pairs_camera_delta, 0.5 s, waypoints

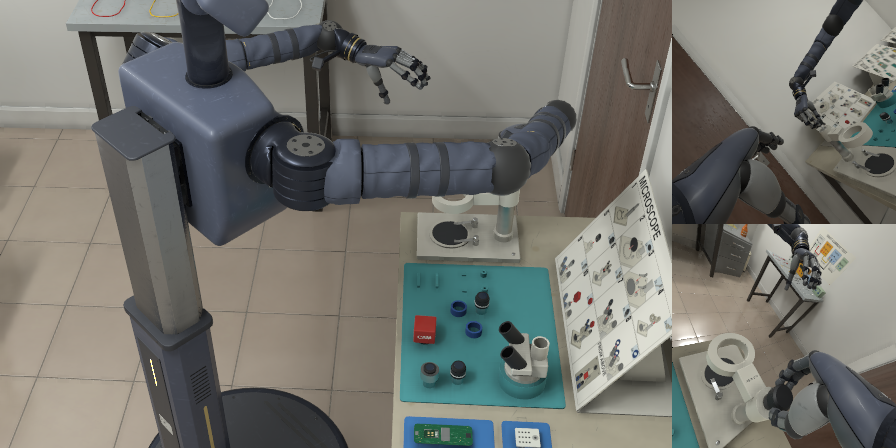R 376 -118 2029, 3 74 67, -43 -60 68, 28, tips 15 23 124, 24 66 125, 6 66 126, -10 43 55, -22 42 50. L 155 -306 2182, 59 76 26, -62 21 76, 96, tips 15 12 123, 21 -106 124, 4 -106 125, -13 -107 122, -28 -104 102. Base. Camera 2255, -3 -75 -66

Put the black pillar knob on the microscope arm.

R: position x=-1 y=+3 z=+2 grip=-15 thumb thumb_x=+0 thumb_y=+21 thumb_z=-6 index index_x=-2 index_y=-11 index_z=-3 middle middle_x=+0 middle_y=-11 middle_z=-4 ring ring_x=+0 ring_y=-1 ring_z=+0 little little_x=+0 little_y=+0 little_z=+0 | L: position x=+0 y=+0 z=+0 | base forward=+0 left=+0 turn_left=+0.0
